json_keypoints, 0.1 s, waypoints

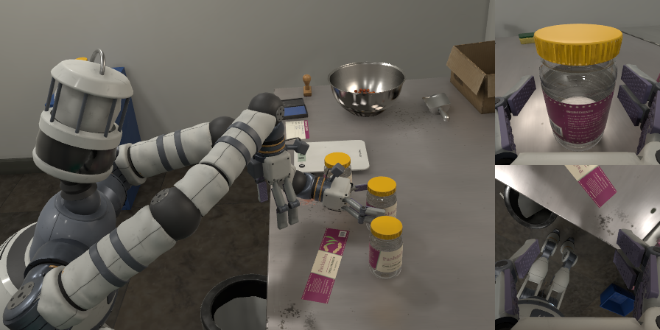R 442 78 220, 0 0 -100, 52 -85 0, 93. L 697 279 72, 96 -26 -14, -26 -97 0, 102. Camera 523 -905 948, -11 84 -53, 99 7 -10
{"right": {"points": [442.2, 77.9, 339.9, 412.6, 126.1, 219.8, 471.4, 29.4, 219.9]}, "left": {"points": [582.0, 310.0, 88.7, 680.7, 220.2, 71.9, 712.7, 337.6, 72.0]}}

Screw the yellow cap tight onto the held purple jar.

{"right": {"points": [442.3, 77.5, 340.1, 413.1, 125.9, 220.1, 471.1, 28.7, 220.2]}, "left": {"points": [583.6, 309.6, 83.6, 683.7, 225.3, 66.4, 712.7, 331.4, 66.6]}}
